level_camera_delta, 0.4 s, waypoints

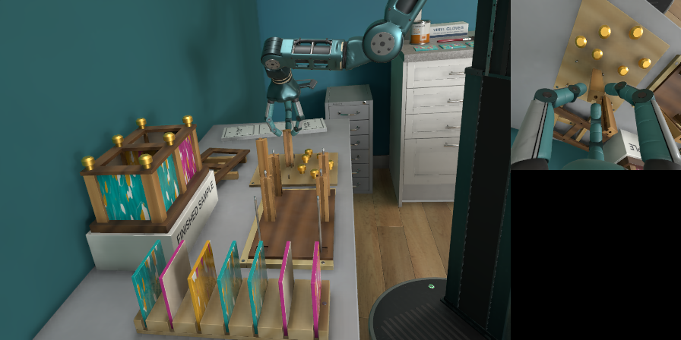R 48 401 1178, 0 100 0, -23 0 -97, 33, tips 0 -26 153, 21 12 153, -21 12 153. Base. Camera 525, -4 40 91, 99 11 0

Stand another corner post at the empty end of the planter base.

R500511500500500500478t500504500i497499500m506496500 B500500500
